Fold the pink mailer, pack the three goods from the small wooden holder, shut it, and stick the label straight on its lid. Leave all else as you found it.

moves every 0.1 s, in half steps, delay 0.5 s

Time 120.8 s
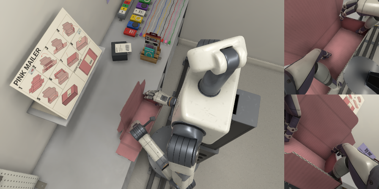C565 R515828386453584527422447533082t516501624i521594625m503602625r488596621l473593608e608766421 L503832337539592489556468423096t517510622i521394624m505393625r486393621l472396602e546777259

R508536507493500483500t491497498m502471500
R509538505493502483500m502470500 Lr501502501
R509540505m502468500 Lm498503501
R509540505493500481500m501467499 Lr501502502
R510540506m501466499
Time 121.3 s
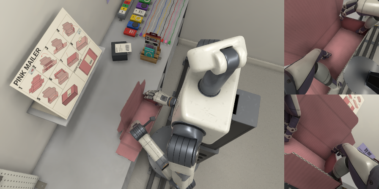C565 R515828385454584527422447534082t515501624i521594625m504601625r488596621l473593608e608766421 L503832337539592489556468423096t517510622i521394624m505393625r486393621l472396602e546777259

Lr501503501
R509540508492498482500t493496499m501465498
Lm499500499
Rt493495499
Rt494495498m500464498 Lm500499500
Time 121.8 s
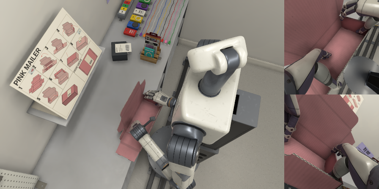C565 R515828385455584528423447535082t514501623i521594625m505602625r488596621l473594608e608766419 L503831337538592489556468424096t517509622i521394624m503395626r487392622l472396602e547777259

Lm501498500
Rt494495498m500464497 Lr500504502
Lm501497500
R510540506t495495499m501463497 Lr499505502
hold
Lm501497499
Rt495495498m500463497
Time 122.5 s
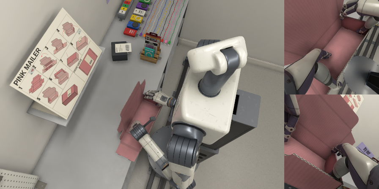C565 R515828385455584528423447535083t514501623i521594625m504602624r488596621l472594607e608766419 L503832337538592489556467424096t517509622i521394624m503396625r488392621l472396602e547777259

hold
Lm500499500r499505501
Rt496495499 Lm499501500
hold
Lm499501501r499506502
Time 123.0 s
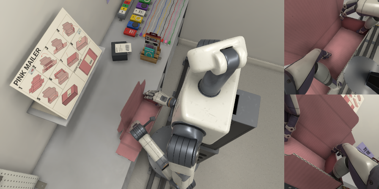C565 R515828385455585528423447535084t514500623i521594625m504602624r488596621l472594607e608766419 L503832337538592489556467424096t517509622i521394624m505393625r488392622l472396602e547777259

hold
Lm500502501r499506502
hold
Rt497496499 Lm500502501
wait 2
Rt497496498
hold
Rt497495499 Lm500503501
Rm500462497
hold
Lr499506502
R510536506492500485500t497497498
R508528507497500492500
R503518505501502498500
R500508506505504504500t497498499 Lm500503501
R500500503505506507500e492506491
R499496502505508507500 Lr500505502
R498496499503510505500t497502501m501475495 Lm499501501
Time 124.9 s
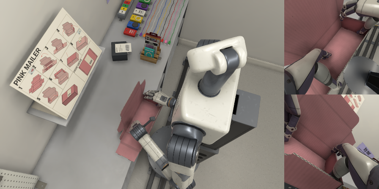C565 R515828385455584529423447535087t515496623i521594625m504602624r488596621l472594607e608767419 L503832337538592489556468424096t517510622i521394624m504393625r487393621l472396602e546777259

R498500499502508501500t498503501m501483496
Rm501490497
R500506500500502497500t500502500m500494499
Rt500502500m500498500 Lm499500500
Rt501502501m500501501 Lm499499500r500504501
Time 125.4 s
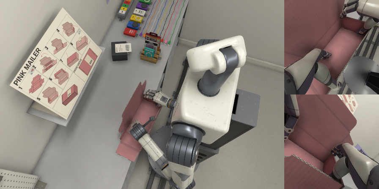C565 R514826386449578536429438534080t514493621i521594625m504580624r488596621l472594607e606768416 L502832337538592489556467424096t516510622i521394624m504395626r487394622l472396602e546777259

Rt502503502m500504502
Rm500508502
Rm500509501 Lm499499499
Rm499512501 Lm499498499
R497500500m500511500
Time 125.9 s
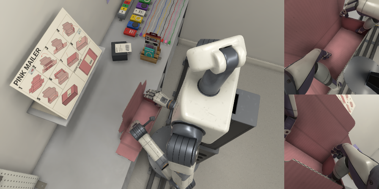C565 R514825386449577538431437535074t513496622i521594625m504575623r488596621l472594607e606769415 L502832337538592489556468424096t516510622i521394624m504395626r487394622l472396602e546777259

Ri500501500m500509500l500502499
R500490494494506489500t501499500i500502500m500505500r500501500l500503499
R501480487488510477500t501498500i500502500m500504500r500502500
R500470484479508469500m500502500l500503499 Lm500498500
R499470489475500468500i500501500m500502500l500502499
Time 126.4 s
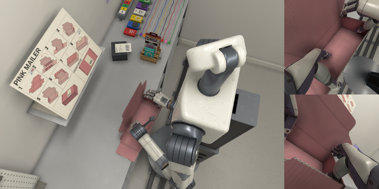C565 R514826386450578538430438536078t514499624i521594625m504589625r488596621l472594607e606769415 L502832337538592489556467424096t516510622i521394624m504394625r488394622l472396602e547777259

R498472496471494469500i500501500r500501500
R497474497470490471500t500498500i500502500m500502500r500502500l500502499 Lr499504501
R497476497468488472500e493486547
R498476496467484474500t500498500i500502500m500502500r500502500l499503499
R504482493471480475500t500498500i500502500m500502500r500502500l499503499
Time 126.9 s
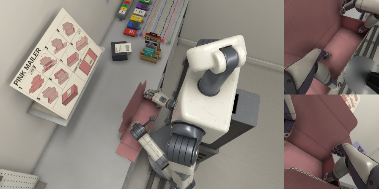C565 R515822383463587532424452544085t515497624i521596625m504597625r488597621l472597606e609768414 L502832337538592489556467424096t516510622i521394624m504394625r488393622l472396602e546777259

R509484487476476479500i500502500m500503500r500502500l500503499
R517494480486472485500t500496500i500504500m500504500r500504500l500503498
R521502479492470493500t500498500i500502500m500502500r500503500l500502499
R525514477497468497500t500496499i500504499m500505500r500505500l500504498 Lm501497500
R523524477498466499500 Lm501497501
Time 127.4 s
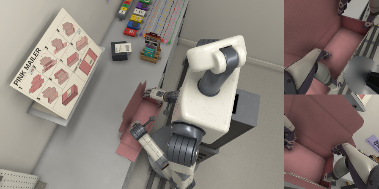C565 R515817381483598506412482544090t515494624i521599625m504599625r487600622l472599605e608764424 L502832337539592489556467424096t516510622i521394624m504394625r488393621l472396602e546777259

R513546479498466499500m500503500 Lr499503502
R498568485500468500500
R481564497500474500500 L504514495495500493500
R467544508500480500500 L501514496495496493500
R458516514498484499500e456500526 L498512496495492493500m501497500
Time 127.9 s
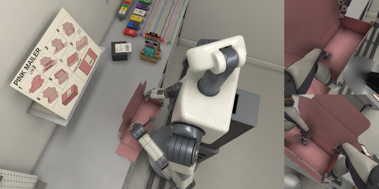C565 R521816376491599495403493523096t515490623i521605625m504605625r487606622l472604603e607759433 L502832337539592489556467424096t516510622i521394624m504394625r488393621l472396602e546777259

R458506514498484499500e455496530 L494510498497488492500
R463502515500486500500e461494527 L494508498497486492500r499503500
R471502512500488500500e472496520 L496510499495488493500m501498500
R481502507t499505502e482498511 L498510499497492495500r499502500
R489500504500496500500t499506502 Lr500498499
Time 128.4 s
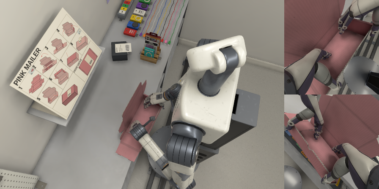C565 R518828375493600493400493501096t516486622i521606624m504606625r487607622l472605602e600760437 L502831337539592490557467425096t516509622i521394624m504394626r488394622l472396602e547777259

R503492497499494502500 Lr500497499
R514480491500490503500t500507502 Lm499501500
R515462486500484500500 Lt498499500r501499500
R511446488500482500500t500501500
R504438490500482500500t500497499 Lm499502501r501499500
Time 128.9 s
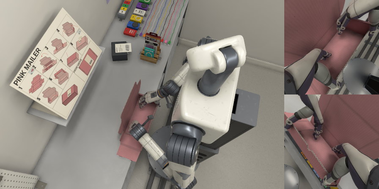C565 R512828377494600492401494492096t515485622i521606624m504606625r487607622l472605602e594759441 L501831338540591493564467431096t515509622i521394624m505392625r487396622l472396602e549777261

R502442491500484500500 Lt499499500
R500458494500486500500
R498476496 Lm498503501r501498500
R498490499
Lm498504501
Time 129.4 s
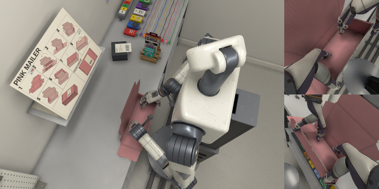C565 R515821375494599492402493482096t515491624i521606624m504606625r487607622l472605602e593754446 L501831338541591493564467431096t514509622i521394624m505391625r487394622l472396602e549777261

hold
hold
Lm499503501
Lr499499500
hold
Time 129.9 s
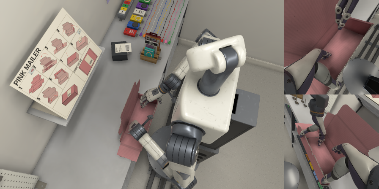C565 R515813373495599491404493474096t515488623i521606624m504606625r487607622l472605602e591752449 L501831338540591493564467431096t515508622i521394624m504392625r488393622l472396602e549777261

hold
hold
Lm500501500r499499499
Lt499499500
hold
hold
Lr498499500
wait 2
Lt500500501m501501501
Lr498499501
hold
R499500504501496498500 L505500497
R498502517505482497500 L510470495497502495500m500499500
R498502530508468497500 L515436498497506495500t500498500r498500500
R498502536510460498500 L520406501498514499500t500502500r500501500
R501502533508460497500 L529404494500522503500t500503500r501501500
R497504521507460498500 L538424462505526510500t500504500
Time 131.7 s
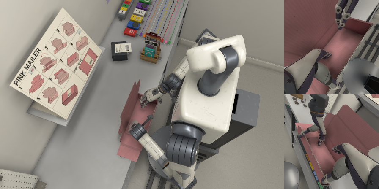C565 R515813373495599491404493474096t515488623i521606624m504606625r487607622l472605602e591752449 L501831338541591493564467430096t515510623i521394624m504395626r488393622l472396602e549777261

R492506509508460499500 L545456427508524515500t500502500
R487508491507460501500 L546488402511522520500
R483508480506458502500 L544504392513520525500
R479510469503458503500 L543512389513518525500
R476514466505458504500 L541516392513516525500
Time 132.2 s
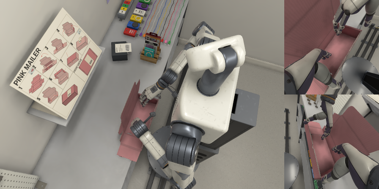C565 R515814380499600497414497450096t515488623i521606624m504606625r487607622l472605602e584743458 L505815337540591488557466425096t515511623i521394624m504394626r487393622l472396602e548776257

R476518461505458504500e424512492 L541524395513516527500
R476528463505460504500 L536534407513514527500
R481550470503464503500 L527544433510510525500
R486574480502470501500 L514544462507504519500
R495594496 L506532484505502512500
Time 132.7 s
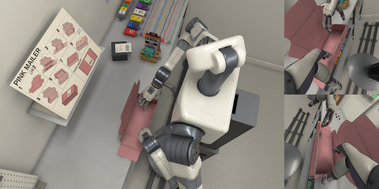C565 R511816377497600501435499424096t515488623i521606624m504606625r487607622l472605602e571743459 L515813314521597492548482414096t515512623i521394624m504394626r487393622l472396602e559753224

R501594508499492502500 L502516494
R504576511 L501506498500500503500
R503552505
R502524501
hold
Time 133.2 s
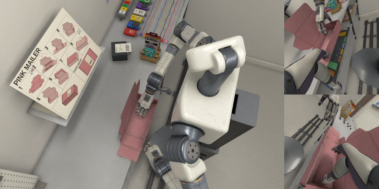C565 R507827370494600503459501409096t515488623i521606624m504606625r487607622l472605602e557747455 L520821298502600499542499409096t515512623i521394624m504394626r487393622l472396602e564735212

Rm500503501
Rt501500500
Rm500504501
Rt502500500
Rm500505501 L497500500
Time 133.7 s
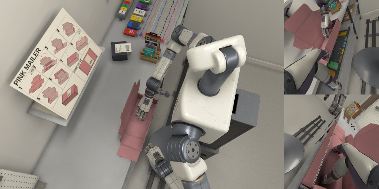C565 R507838371492600501461497408096t514488623i521606624m504604624r487607622l472605602e556749453 L521823297500600500542500409096t515512623i521394624m504394626r487393622l472396602e564735213

Rt502500500 L496500502
hold
Rt502501500m500506501
Rm499506501
Rt502502500m499506501
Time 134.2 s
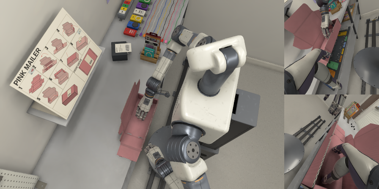C565 R507838371492600501461497408096t514488622i521606624m504604625r487607622l472605602e556749453 L521823297500600500542500409096t515512623i521394624m504394626r487393622l472396602e564735212

Rt503503501m499506501
Rt503504501m499506501
hold
Rm499507500 L503522503
Rt503504501 L512560508500498500500
L497576513500496500500
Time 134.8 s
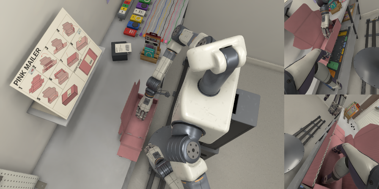C565 R507838371492600500461497408096t515488622i521606624m504605626r487607622l472605602e556749454 L521823298500600500542500409096t515512623i521394624m504394626r487393622l472396602e564735213

L460560516
L421528521e446554516
Rt504503501 L406510532497500497500e436558519
L414500550494500495500e447568539
L431494573488500492500e463580563
L458492588485500493500e482586585
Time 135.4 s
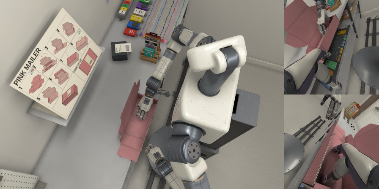C565 R507838372492600501461497408096t515489622i521606624m504606626r487607622l472605602e556749454 L520833300499600500544500410096t515512623i521394624m504394626r487393622l472396602e564742217

L487490594485500493500m500498499
Rm499507499 L514492587487500494500m500499499
L533492571
L523484528498500499500i501498499
Rm499504500 L490464475504500501500
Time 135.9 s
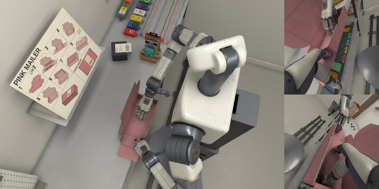C565 R507838372492600501461497408096t515489622i521606624m504606626r487607622l472605602e556749454 L503834312503600493543493410096t515512623i521396625m504394626r487393622l472396602e553759228

Rm499503500 L458440432509500505500
L448422417515500507500
R504520501503502497500m499502501 L440424429518500507500
Rm499501501 L418438447516500506500i500497499
L396464467510500504500
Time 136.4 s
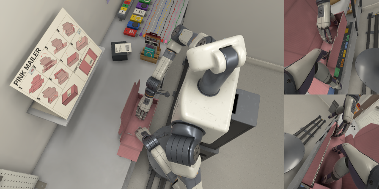C565 R507838372492600501461498408096t515489623i521606624m504609625r487607622l472605602e556749453 L506830323506599488543487411096t515512623i521396625m504393625r487393622l472396602e556766238

Rt504503501 L378484481
Rm500500501 L373498490e408512508
L373502493
Rm500500502 L392518502
Rm500499502 L420544513
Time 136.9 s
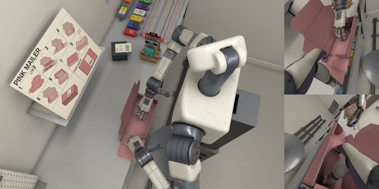C565 R507838371492600502461498408096t515489622i521606624m503609625r487607622l472605602e556749453 L490815309500600500544500410096t515512623i521396625m504393625r487393622l472396602e542753219

L458570527
Rt505503501 L490586533
Rm500499501 L522580530
Rm500498501 L552566519
R505520504 L577542503
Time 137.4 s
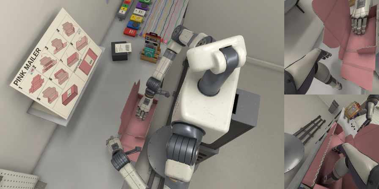C565 R507838371492600501461498408096t515488622i521606624m504608625r487607622l472605602e556749453 L464818308501600500544500410096t515512623i521395625m504393625r487393622l472396602e523757223

L594518486
L600502489e584484480
Rm500497502 L603500507
L589500541
L569500573
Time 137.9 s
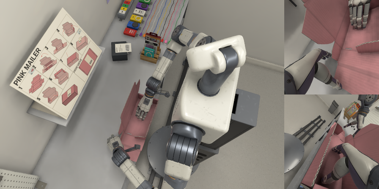C565 R506838371492600501461498408096t515488623i521606624m504608625r487607622l472605602e556749453 L470834313501600500544500410096t515512623i521395625m504393625r487393622l472396602e529763230

L539502589
Rt504504500 L512502593i501498499
Rm500496502 L496492550500500500500
L495470482
Rt504504501 L492452427508496497500i500497499
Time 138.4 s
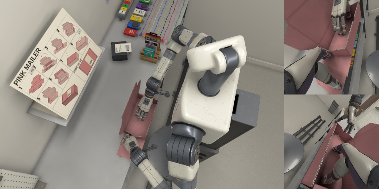C565 R506838371491600501461498408096t515488623i521606624m504608625r487607622l472605602e556749453 L491834318500600500544500410096t515512623i520396625m504393625r487393622l472396602e547764232

Rt504503501m500494502 L485442410518490489500m500500501
Rt503503501 L478444422527484484500
L473448434531482482500e468422411
Rm500495502 L473460442533482484500e460418418
L475476446536486486500m500500499e439410421
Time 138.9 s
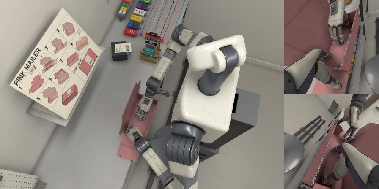C565 R506838371492600501461498408096t516489622i521606624m504609625r487607622l472605602e556749453 L493830323501600501545501411096t515512623i521397625m504394625r487393622l472396602e548766235

Rm500494502 L481490455535488491500e425414434
L485500466527492494500e430432455
L484508473517490496500e456460478
L484512478514492496500e505496497
L487512478515492498500e555524513
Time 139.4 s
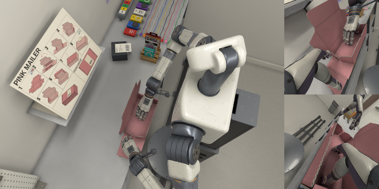C565 R506838371492600501461498408096t515488622i521606624m504608625r487607622l472605602e556749453 L489819309511596527556516419096t515512623i521395625m504394626r487393622l472396602e540747214

Rm500493502 L487514473524492500500e602554538
Rm500493501 L485520463531490501500
L480526456538488502500
L480528456540488500500
Rm501493502 L482524463534488500500
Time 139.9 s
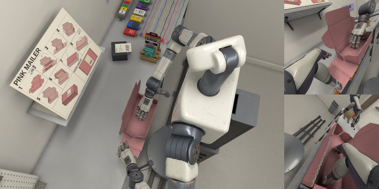C565 R506838371492600501461497408096t516488622i521606624m504607625r487607622l472605602e556749453 L485820302512590543562527426096t515512623i521395625m504394625r487393622l472396602e535739209

L487518473526492501500
Rm501492503 L492512485516496500500
L494508492508498499500
hold
hold
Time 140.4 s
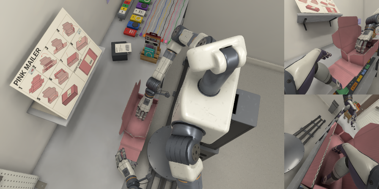C565 R506838371492600501461498408096t516488622i521606624m504607624r487607622l472605602e556749453 L481824294506574567568546443096t515512623i521395625m504394625r487393622l472396602e554755224

hold
Rm501491502
hold
L498502499
hold
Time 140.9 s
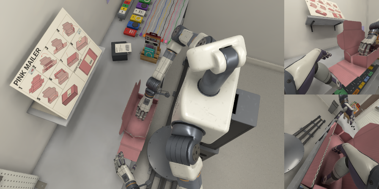C565 R506838371492600501461498408096t516488622i521606624m504607625r487607622l472605602e556749453 L480826292504569572569550448096t515512623i521395625m504394625r487393622l472396602e555758227

hold
Rm500491503
hold
hold
Rm500491502
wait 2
Le514512517
Rm501490502 Le524522537
Le529530549
L499508504503500500500e519534557
L498534511513502498500e493546563
L496556523520504496500e465550562
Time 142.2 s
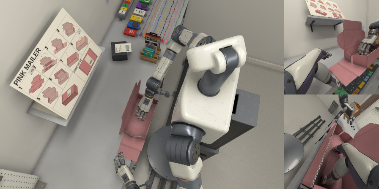C565 R506838371492600501461497408096t516487622i521606624m504607625r487607622l472605602e556749453 L480826291504569572569550448096t515512623i521395625m504394625r487393622l472396602e555758228

L495558536520504496500
L494540543512502495500
L496510544507500492500
L494486537502496486500
L486472528501494474500
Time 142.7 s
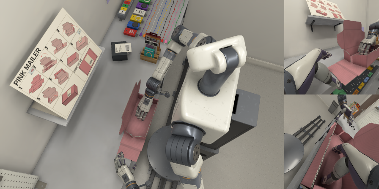C565 R506838371491600501461497408096t516487622i521606624m504607625r487607622l472605602e556750453 L480831293506564577569553451096t515512623i521395625m504394625r487393622l472396602e556767241

L479470524499490465500t503496502
Rm501493502 L473476522496488459500t504494502
L477482517494488458500t503495502
Rm501494502 L485488511496486459500
L492490509497484460500t502497501
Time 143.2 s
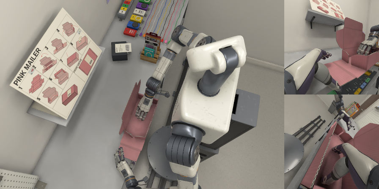C565 R506838371491600501461497408096t517488622i521606624m504605625r487607622l472605602e556749453 L479833301511558580574549454096t512517621i521395625m504394625r487393622l472396602e554770245

Rt501504500 L498492506497482460500e499476462
Rm501495502 L500490506496480459500
Rt500504500 L506492505494480461500t501500500
L511490509493482459500t504501500
Rm502495502 L515488519489486458500t510502501
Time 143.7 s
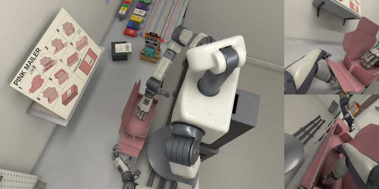C565 R506838371492600501461497408096t517488622i521606624m504605625r487607622l472605602e556750453 L475828305522555581590521462096t515511624i521395625m504394625r487393622l472396602e553767239

L523486528484492457500t509502500i498501500
L522484535483496461500t507502500
Rt500503501 L521486534484498467500t504502499e397444439
L518488534485494471500e418460463
L517488536487488475500e473494495
